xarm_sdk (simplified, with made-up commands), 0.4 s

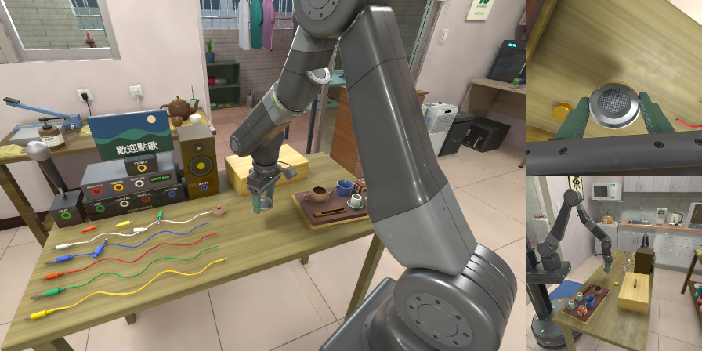R 534 -49 84, 0 1 -100, -28 96 1, 61. Base. Camera 71 342 574, 65 -54 -54, -63 -77 1
arm.set_servo_cartesian([534.2, -49.0, 84.1, 179.3, 0.2, -163.7])
arm.set_gripper_position(469)
base.move(0.0, 0.0, 0.0)

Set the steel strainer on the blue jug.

arm.set_servo_cartesian([502.8, -166.8, 99.8, 179.6, 0.1, -163.7])
arm.set_gripper_position(448)
base.move(0.1, 0.0, 0.0)
